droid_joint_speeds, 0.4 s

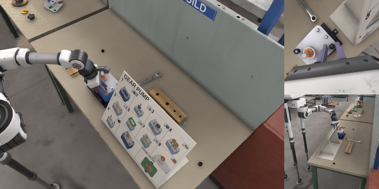R joints -85 88 88 128 93 71 -13, 661 90 107, 31 -22 -93, -51 -86 3, 27. Torso joints 669. Base. Camera 372 -506 998, 38 42 -82, 77 -63 3

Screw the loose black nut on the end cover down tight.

[0.33, 0.22, 0.05, -0.26, -0.28, 0.35, -0.47, 0.75, -0.006, 0.000, 0.000, 0.000]
